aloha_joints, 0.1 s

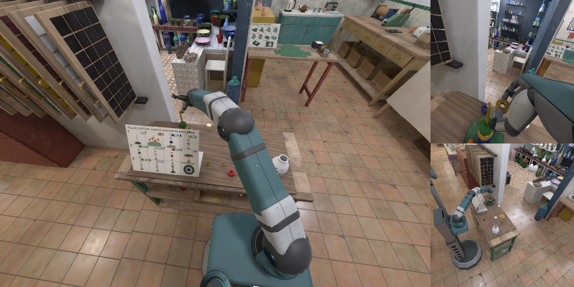R joints -33 51 62 20 44, 698 462 286, 0 50 -87, 100 0 0, 14, tips 18 26 107, 17 66 108, 6 45 63. Torso joints 681. Base. Head 7 52. Camera 15 182 847, 61 7 -79, 12 -99 0
[-0.583, 0.897, 1.088, 0.352, 0.764, 0.15, 0.018, 0.026, 0.107, 0.017, 0.066, 0.108, 0.006, 0.045, 0.063, 0.681, 0.000, 0.000, 0.000, 0.119, 0.903]

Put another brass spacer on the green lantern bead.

[-0.589, 0.909, 1.066, 0.361, 0.769, 0.11, 0.017, 0.027, 0.106, 0.018, 0.061, 0.106, 0.006, 0.045, 0.064, 0.681, 0.000, 0.000, 0.000, 0.118, 0.903]
